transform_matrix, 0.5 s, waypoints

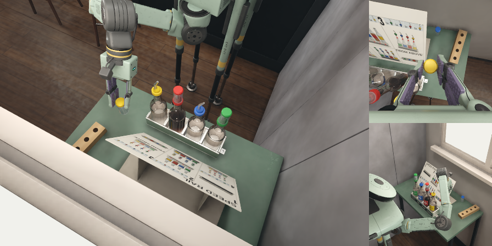R 727 32 275, 41 12 -91, 28 -96 0, 30. Base. Camera 932 362 847, -40 -20 -90, -54 84 5
matrix: 0.870 0.276 0.408 0.727 0.250 -0.961 0.117 0.032 0.424 0.000 -0.905 0.275; gripper: 0.030
base: 0.000 0.000 0.000

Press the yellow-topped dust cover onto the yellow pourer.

matrix: 0.872 0.268 0.409 0.653 0.242 -0.964 0.114 0.065 0.424 0.000 -0.905 0.373; gripper: 0.000
